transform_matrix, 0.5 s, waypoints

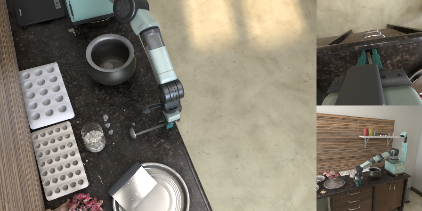R 665 121 13, 4 0 -100, 100 6 4, 20. Camera 1192 -155 1204, -45 19 -87, 34 94 4
matrix: -0.057 0.998 0.042 0.665 0.998 0.057 0.000 0.121 -0.002 0.042 -0.999 0.013; gripper: 0.020

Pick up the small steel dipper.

matrix: -0.055 0.997 0.046 0.665 0.998 0.055 0.009 0.121 0.007 0.046 -0.999 0.013; gripper: 0.007
